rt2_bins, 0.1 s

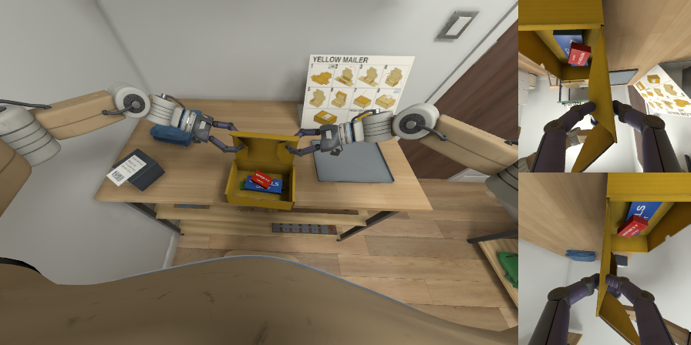R 465 -59 181, 10 87 -49, -99 11 -2, 0, tips 0 -10 144, 0 7 144. L 467 101 182, 5 -87 -49, 100 3 4, 20, tips 0 16 145, 0 -21 146. Base. Head 5 57. Camera 89 6 601, 53 5 -84, 8 -100 0

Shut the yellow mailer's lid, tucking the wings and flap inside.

0 128 128 128 128 128 128 254 128 128 128 128 128 128 128 127 128 128 128 128 249 128 126 127 128 128 128 128 128 128 128 128
